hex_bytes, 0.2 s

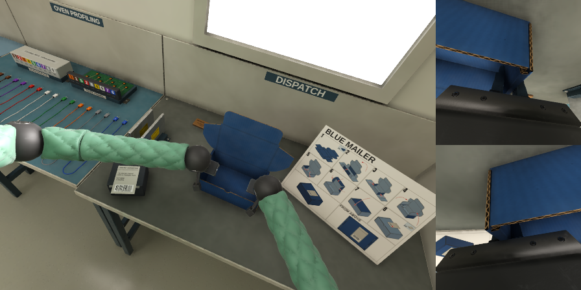R 272 782 468, 19 87 46, -93 0 38, 9. L 57 768 554, 22 86 46, -93 3 38, 16. Base. Camera 808, 10 74 66, 99 -13 0

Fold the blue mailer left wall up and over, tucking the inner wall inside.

800800800800800800EFC800800800800800800EE6800800800
